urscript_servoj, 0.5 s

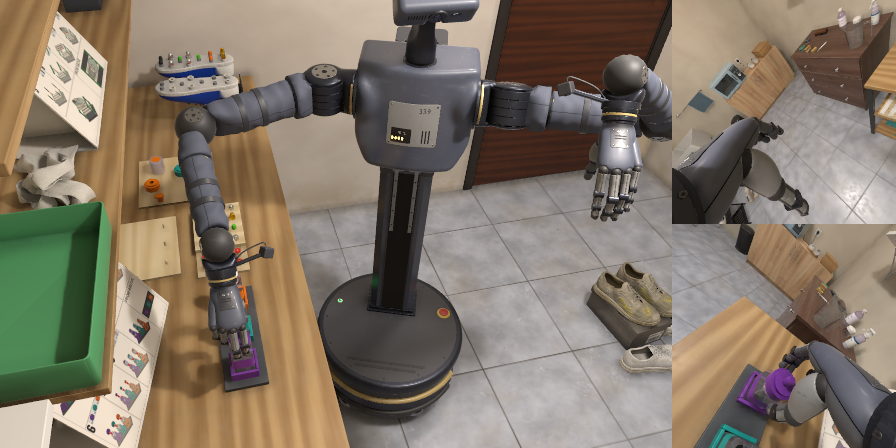R joints 86 59 -106 87 82 -34 10, 610 -327 121, -1 0 -100, 93 37 -1, 54, tips 15 12 125, 24 81 126, 6 81 126, -10 40 65, -21 39 58. L joints 113 79 -68 118 91 -98 39, 421 354 471, 0 0 -100, -100 0 0, 96, tips 15 12 123, 21 -106 124, 4 -106 125, -13 -107 122, -28 -104 102. Torso joints 741. Base. Camera 1352 -10 1184, -73 -10 -68, -15 99 1
servoj([1.4971, 1.0354, -1.8518, 1.5156, 1.4396, -0.5948, 0.1789]) # right
rq_move(112) # right
set_thumb([0.015, 0.012, 0.125]) # right
set_index([0.024, 0.081, 0.126]) # right
set_middle([0.006, 0.081, 0.126]) # right
set_ring([-0.010, 0.040, 0.065]) # right
set_little([-0.021, 0.039, 0.058]) # right
servoj([1.9698, 1.3815, -1.1945, 2.0642, 1.5942, -1.7107, 0.6764]) # left
rq_move(0) # left
set_thumb([0.015, 0.012, 0.123]) # left
set_index([0.021, -0.106, 0.124]) # left
set_middle([0.004, -0.106, 0.125]) # left
set_ring([-0.013, -0.107, 0.122]) # left
set_little([-0.028, -0.104, 0.102]) # left
set_torso([0.741])
set_base([0.000, 0.000, 0.0000])

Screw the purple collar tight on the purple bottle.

servoj([1.2500, 0.9439, -1.4389, 1.2025, 1.9658, -0.9533, -0.9606]) # right
rq_move(111) # right
set_index([0.023, 0.081, 0.126]) # right
set_ring([-0.010, 0.040, 0.066]) # right
set_little([-0.021, 0.039, 0.059]) # right
servoj([1.9696, 1.3813, -1.1941, 2.0623, 1.5941, -1.7110, 0.6750]) # left
set_base([0.000, 0.000, -0.0002])
